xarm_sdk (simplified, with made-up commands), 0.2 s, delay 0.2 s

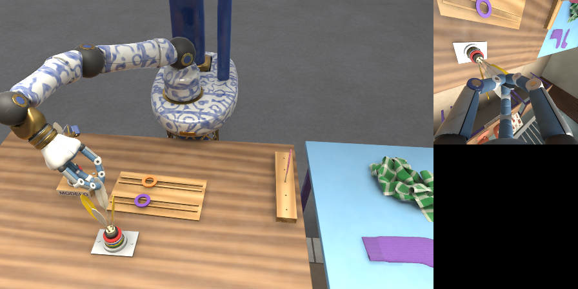R 631 -124 235, 11 60 -79, 39 71 59, 0, tips 0 -7 145, 6 3 145, -7 4 146. Base. Camera 1155 207 885, -72 -5 -69, -7 100 1
arm.set_servo_cartesian([631.5, -124.3, 234.6, 143.1, -8.8, 158.0])
arm.set_gripper_position(0)
arm.move_thumb(0.0, -7.4, 145.4)
arm.move_index(6.1, 2.6, 145.4)
arm.move_middle(-7.5, 4.3, 145.8)
base.move(0.0, 0.0, 0.0)

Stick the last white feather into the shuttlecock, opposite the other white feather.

arm.set_servo_cartesian([632.5, -123.1, 231.8, 143.2, -8.8, 158.0])
arm.move_thumb(0.0, 0.9, 141.0)
arm.move_index(-6.2, -3.5, 137.5)
arm.move_middle(5.4, -3.9, 137.7)
base.move(-0.1, 0.1, 0.0)
